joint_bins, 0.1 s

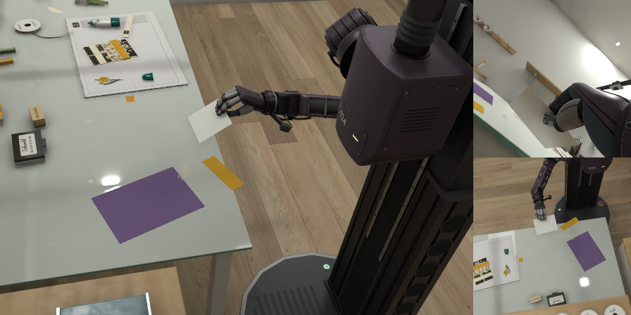R joints -43 6 36 112 150 -40 -122, 284 -332 812, 89 4 -45, 45 3 89, 0, tips 13 34 104, 17 44 105, 3 44 105, -11 41 103, -23 41 92. Torso joints 613. Camera 592 700 1664, -24 -69 -68, -96 25 9

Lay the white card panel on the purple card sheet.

124 131 127 134 126 135 132 0 128 128 128 128 128 128 128 128 128 128 128 128 128 128 128 128
